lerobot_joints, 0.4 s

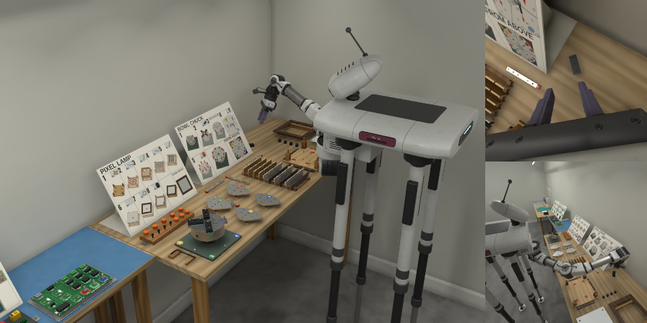R joints 63 93 -65 53 -83 99 -49, 814 -342 1019, 27 29 -92, 68 -73 -4, 41. Torso joints 581. Base. Camera -584 1829 2063, 51 -73 -45, -82 -57 -2
{"j1.pos": 62.8, "j2.pos": 93.4, "j3.pos": -65.1, "j4.pos": 52.9, "j5.pos": -82.8, "j6.pos": 98.9, "j7.pos": -48.7, "grip.pos": 37, "t1.pos": 581.5, "forward.pos": 0.0, "left.pos": 0.0, "turn_left.pos": 0.0}

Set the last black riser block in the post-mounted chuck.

{"j1.pos": 59.3, "j2.pos": 88.4, "j3.pos": -68.2, "j4.pos": 48.8, "j5.pos": -85.7, "j6.pos": 92.5, "j7.pos": -54.6, "grip.pos": 37, "t1.pos": 581.5, "forward.pos": 0.0, "left.pos": -0.1, "turn_left.pos": 0.0}
